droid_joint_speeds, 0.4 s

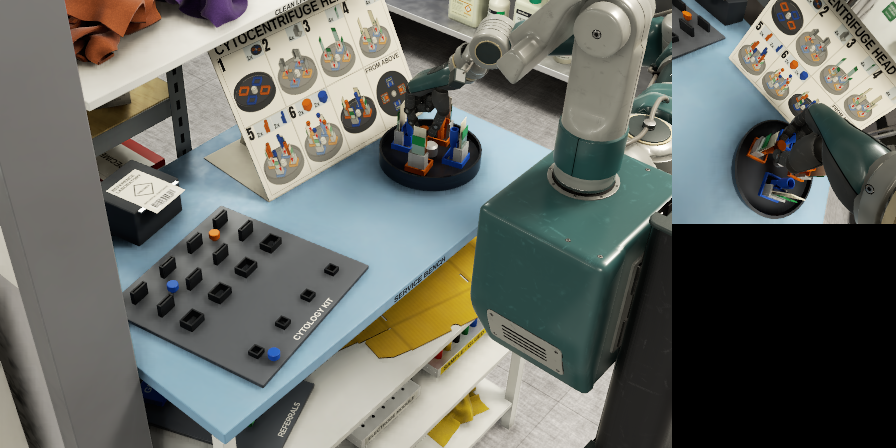R joints 94 79 -107 99 84 -40 10, 546 -364 107, 0 4 -100, 97 23 1, 6, tips 15 33 124, 15 62 125, 7 45 62, -10 42 56, -22 42 51. Torso joints 693. Base. Camera -343 834 1113, 52 -56 -64, -74 -68 0

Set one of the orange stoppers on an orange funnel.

[-0.01, 0.00, 0.00, 0.00, -0.01, 0.02, 0.00, 1.00, 0.000, 0.000, 0.000, 0.000, 0.000, 0.000, 0.000, 0.000, 0.000, 0.000, 0.000, 0.000, 0.000, 0.000, 0.000, 0.000, 0.000, 0.000, 0.000]
